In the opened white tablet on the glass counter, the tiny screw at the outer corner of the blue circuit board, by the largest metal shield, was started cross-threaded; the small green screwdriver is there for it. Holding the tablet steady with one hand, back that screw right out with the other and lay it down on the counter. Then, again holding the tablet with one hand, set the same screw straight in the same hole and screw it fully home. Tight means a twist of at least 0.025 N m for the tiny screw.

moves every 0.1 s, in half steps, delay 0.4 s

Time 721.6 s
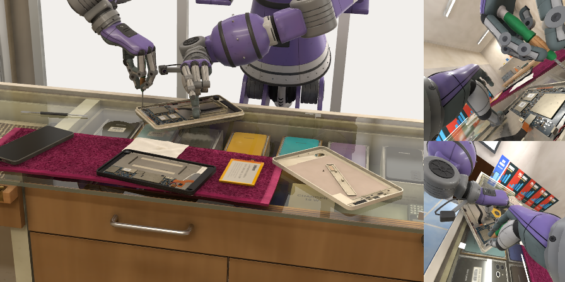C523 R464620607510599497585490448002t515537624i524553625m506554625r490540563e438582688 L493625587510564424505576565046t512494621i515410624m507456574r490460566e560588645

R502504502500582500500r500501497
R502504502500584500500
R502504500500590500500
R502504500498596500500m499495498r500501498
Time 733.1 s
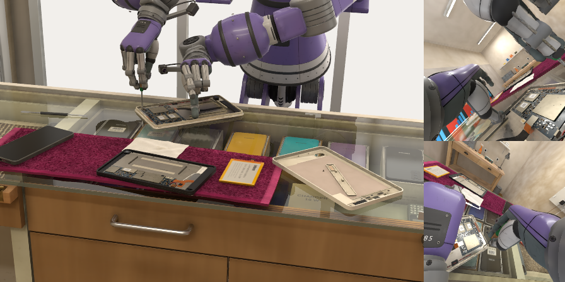C523 R464621607498599488455489411000t512538624i524551624m506555625r490543556e433580697 L492625587510564424505576565046t514495623i515410624m507456574r490460566e560588645

R500504498500536500500 Lt501502500
R502504498500548500500t506513496i499497499m500491496e523496458 Lt500501500
R502504498500550500500 Lt500500499
R500504498500550500500 Lt499500499
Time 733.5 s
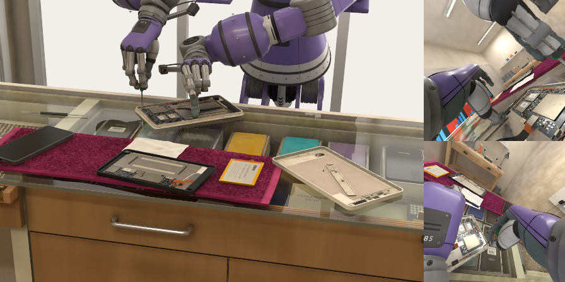C523 R464621607498599488454489412000t512538624i523551624m506555625r490543556e433580697 L493625587510564424505576565047t515495622i515410624m507456574r490460566e560588645

R502506498500550500500 Lt499500500
R502506498500534502500t509514495i499499499m498489494 Lt499499500
R502504500502516500500
Lt501502502
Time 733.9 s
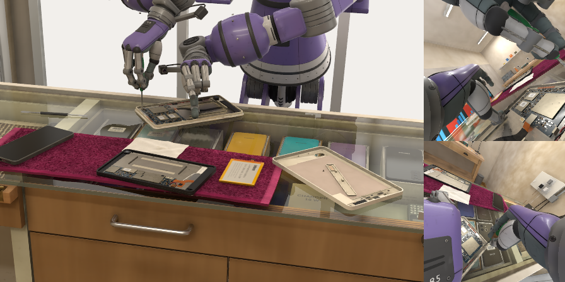C523 R464620607495599490428489431000t511538624i523550624m507556626r490543556e437579690 L492625587510564424505576565046t514494621i515410624m507456574r490460566e560588645

R500504498500502500500t505512496i499497499m500493497 Lt502502502
hold
Lt500503501
hold
